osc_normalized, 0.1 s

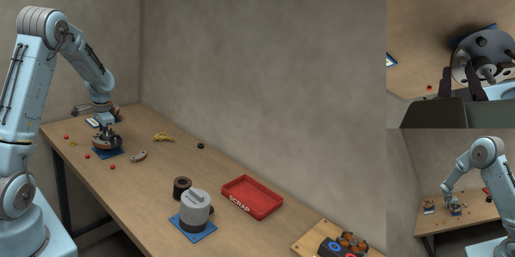R 445 258 62, 0 0 -100, -13 -99 0, 25. Camera -22 -714 633, 62 64 -46, 75 -66 9

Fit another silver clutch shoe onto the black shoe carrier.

[-0.001, 0.000, -0.004, 0.000, 0.000, 0.000, 0.04]
